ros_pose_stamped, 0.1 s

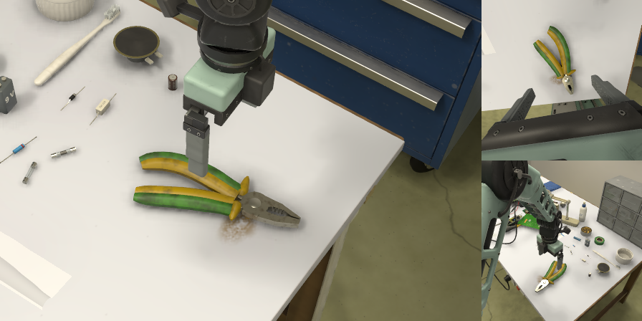R 635 87 138, 0 0 -100, 10 -100 0, 110. Camera 324 585 827, 31 -54 -78, -82 -57 6
pose: {position: {x: 0.6350, y: 0.0868, z: 0.1381}, orientation: {x: 0.999, y: 0.048, z: 0.001, w: 0.002}}
gripper: {position: 0.1097}

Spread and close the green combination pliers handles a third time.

finished: true
